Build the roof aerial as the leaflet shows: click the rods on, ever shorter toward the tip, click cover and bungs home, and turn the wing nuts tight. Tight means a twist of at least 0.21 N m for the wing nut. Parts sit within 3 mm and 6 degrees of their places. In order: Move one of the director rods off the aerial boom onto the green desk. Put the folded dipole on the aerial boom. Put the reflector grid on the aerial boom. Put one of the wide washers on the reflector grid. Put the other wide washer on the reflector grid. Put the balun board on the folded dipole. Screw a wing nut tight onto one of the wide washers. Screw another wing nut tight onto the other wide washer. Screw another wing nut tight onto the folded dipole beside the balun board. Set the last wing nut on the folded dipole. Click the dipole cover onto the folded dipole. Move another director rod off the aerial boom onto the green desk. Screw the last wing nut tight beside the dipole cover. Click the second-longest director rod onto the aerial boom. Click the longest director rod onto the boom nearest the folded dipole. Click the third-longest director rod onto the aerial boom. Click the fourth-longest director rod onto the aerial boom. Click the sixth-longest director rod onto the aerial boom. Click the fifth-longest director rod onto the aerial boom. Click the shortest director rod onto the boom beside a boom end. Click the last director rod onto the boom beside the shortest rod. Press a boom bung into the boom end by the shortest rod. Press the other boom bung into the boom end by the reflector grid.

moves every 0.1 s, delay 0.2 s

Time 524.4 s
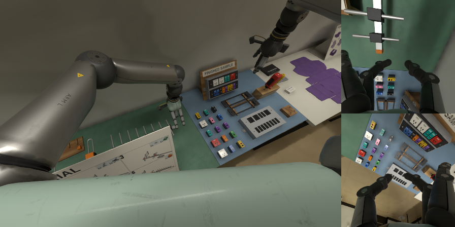C559 R608609382500600500544500590027t500477645i523593637m500521646r477602629e603527309 L502669350498600500457499590029t500524645i523398629m500477647r477399631e448560317

B483545500
B480552501
B479558501
B478560501
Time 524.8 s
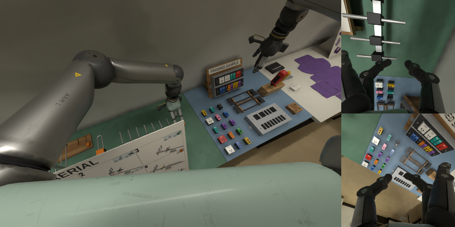C559 R607609382500600500544500590027t500477645i523593637m500521646r477602629e605527309 L501669350498600500457500590029t500524645i523398629m500477647r477399631e448559318

B478559500
B479555500
B481550500
B484543500
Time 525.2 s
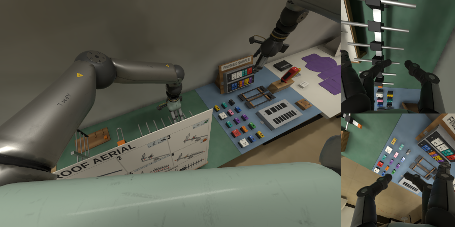C559 R609609383500600500544500590027t500477645i523593637m500521646r477602629e607527310 L503669351499600500457500590029t500524645i523398629m500477647r477399631e452560319

B488533501
B492521501
B496509500
hold
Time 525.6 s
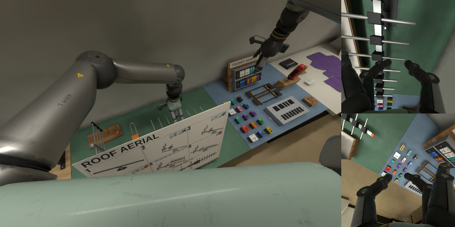C559 R609608383500600500544500590027t500477645i523593637m500521646r477602629e606527311 L504669351499600500457500590029t500524645i523398629m500477647r477399631e451560319

hold
hold
hold
hold
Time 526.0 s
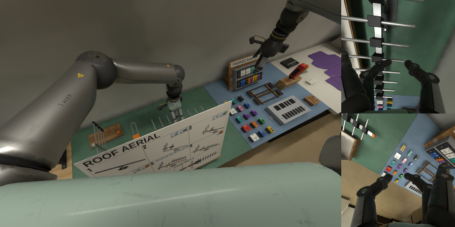C559 R609610383500600500544500590027t500477645i523593637m500521646r477602629e602527309 L503669350498600499457500590029t500524645i523398629m500477647r477399631e447560317

hold
hold
hold
hold
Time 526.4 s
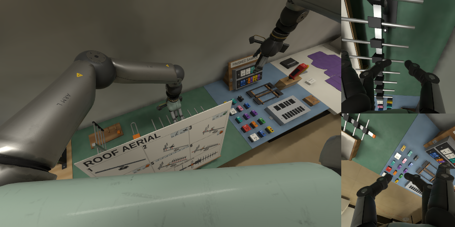C559 R608609383500600500544500590027t500477645i523593637m500521646r477602629e604527309 L503669351499600500457500590029t500524645i523398629m500477647r477399631e448560317

R499499498 L493500501t500501500m500499500
L484501503500499500500t500503500m500498500
L474503507500496500500
L466506510499493500500t500502500
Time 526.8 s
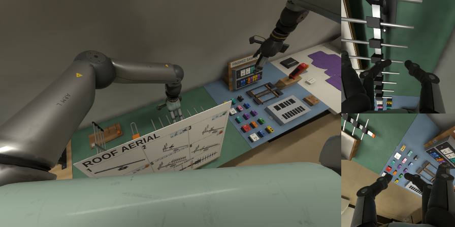C559 R608609382500600500544500590027t500477645i523593637m500521646r477602629e603527309 L501669351498600500457500590029t500524645i523398629m500477647r477399631e447560317

L459508512499487501500
L454509514498481502500
L448510516497475502500
L444510518497471501500
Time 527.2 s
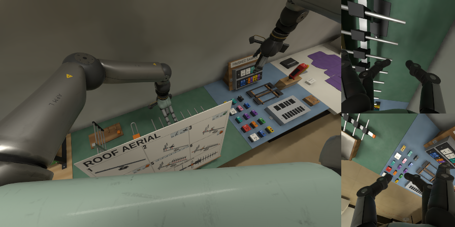C559 R608609383500600500544500590027t500477645i523593637m500521646r477602629e604527309 L486672356497600498444500583033t500526645i523398629m500475647r477399631e439561317

L441511515496469501500
L438513510496468501500
L438514503496468501500
L438514496496469500500
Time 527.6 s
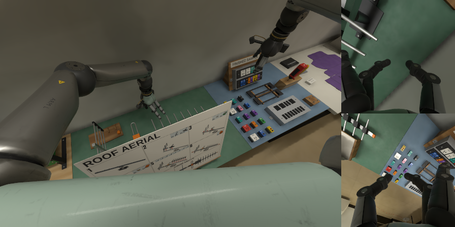C559 R608609382500600500544500590027t500477645i523593637m500521646r477602629e604527309 L462677364498600491414503551033t500526645i523398629m500475647r477399631e430567316

L440515486496469499500
L442515476496468499500e459511486
L448515468496470498500
L452515461497472498500
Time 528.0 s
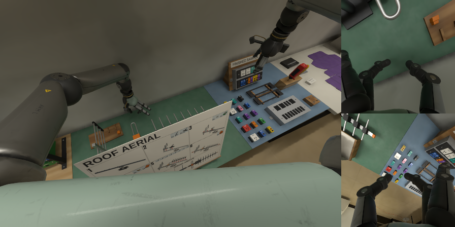C559 R609609382500600500544500590027t500477645i523593637m500521646r477602629e604527309 L436684361504599484400505506033t500526645i523398629m500475647r477399631e418573312

L457513460498479498500
L461512462498487499500
L470512469499494499500
L478513475
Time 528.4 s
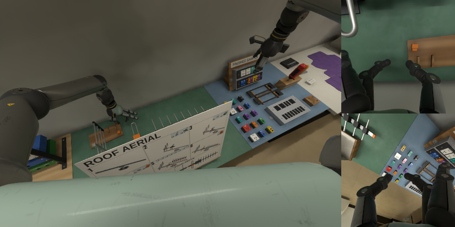C559 R609609382500600500544500590027t500477645i523593637m500521646r477602629e604527309 L417690346512598483405507469033t500526645i523398629m500475647r477399631e395577300

L488513485
L496513492
L501508497
hold
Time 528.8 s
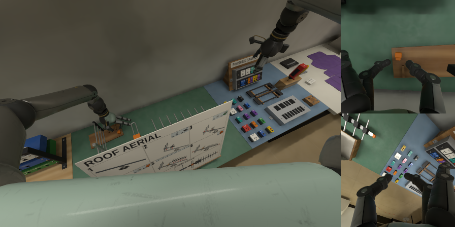C559 R609609383500600500544500590027t500477645i523593637m500521646r477602629e604527309 L409696338514598483406507466033t500526645i523398629m500475647r477399631e386579293

hold
hold
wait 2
L500504498500499500500
L501509497t500498500m500502500r500498498
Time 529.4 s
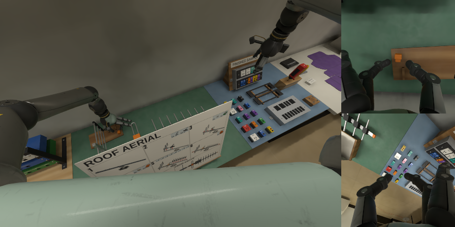C559 R609609383500600500544500590027t500477645i523593637m500521646r477602629e604527309 L409698337514598483406507466033t500526645i523398629m500475647r477399631e386580293

L502513497500498500500t500495499i500501501m500506499r500499499
L502515497500497500500t500498500i500499500m500502500r500498498
L502514496t500495500m500504500r500498498
L502510497501499499500t500495500m500505500
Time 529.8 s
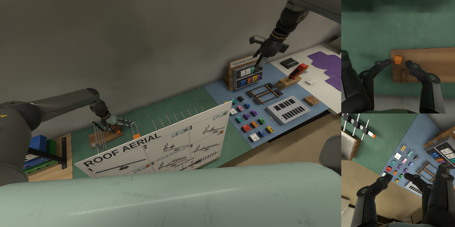C559 R609609383500600500544500590027t500477645i523593637m500521646r477602629e604527309 L409701337514598483407507464030t500525645i523398629m500477647r477399631e388583293

L501507497t500495500
Lt500495500m500505500
L500501498500500500500t500495500m500505500
Lt500495500m500505500
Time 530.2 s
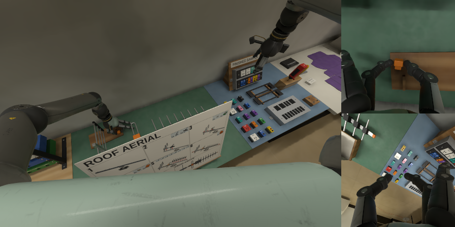C559 R609609383500600500544500590027t500477645i523593637m500521646r477602629e604527309 L410707336515597483408508462020t500520645i523398630m500482647r477400631e390586292

Lt500492497i500501500m500514495r500498498
Lt500479490i500503502m500532482r500501501
L501500499t500469482i500506505m500544468r500504503
L499494500500501500500t500471484i500506505m500541472r500507505
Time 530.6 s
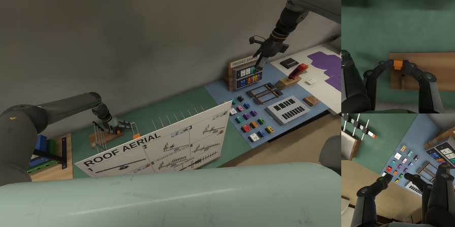C559 R609609383500600500544500590027t500477645i523593637m500521646r477602629e604527310 L410707336515598483408507462016t500518645i523399630m500484647r477400632e390586293

L495486501500502500500t500470483i500505504m500543470r500507505
L491474503500503500500t500475487i500504503m500537477r500507505e493482504
L489464505500503500500t500481491i500505503m500530484r500507504
L489453507500503500500t500485494m500524489r500507504
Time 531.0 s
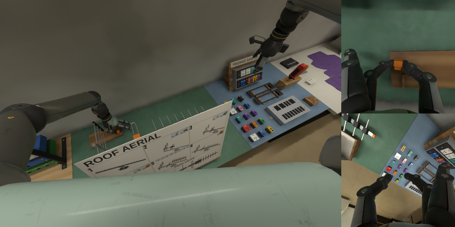C559 R609609383500600500544500590027t500477645i523593637m500521646r477602629e604527309 L409704336514597483407507464013t500516644i523407637m500486646r477406636e389584292

L490445507t500483493m500527487r500507504
L494439508500501499500i500503502m500527486r500507504
L496437507500502499500t500479491i500504502m500532483r500507504e489466499
L495437503499506500500t500476489m500535479e494457503
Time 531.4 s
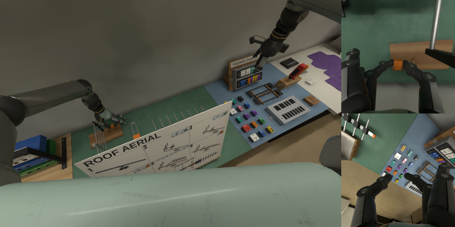C559 R609609383500600500544500590027t500477645i523593637m500521646r477602629e604527309 L405685340513598483406507467014t500517644i523412641m500485646r477414641e381573292

L491439496499513501500t500473486i500502501m500539475r500503501e496451502
L487444489500524500500t500471484i500503501m500542471e495452498
L484453481499532500500t500469483m500545468r500501500e495463494
L481461476499537500500t500470483r500501500e496465492
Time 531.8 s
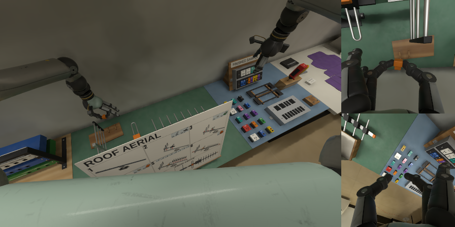C559 R609609383500600500544500590027t500477645i523593637m500521646r477602629e604527309 L402658341512598482403507477013t500516644i523416643m500486646r477421645e376554290

L479468472499539500500i500504501m500544469e493470487
L479479469499538500500e490480483
L479493465499539500500e487490479
L482508462500538501500e486500478
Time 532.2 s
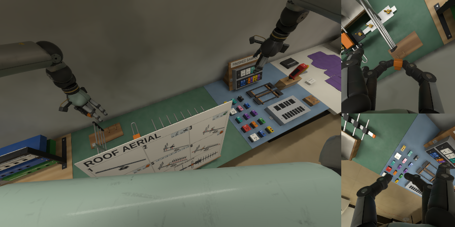C559 R609609383500600500544500590027t500477645i523593637m500521646r477602629e604527309 L394641332501598479405507529013t500516644i523420644m500486646r477423645e372539284

L486523460500537501500e485510478
L491536460500531500500e487518481
L495545460500524500500e488526482
L499549459500516500500e489533482
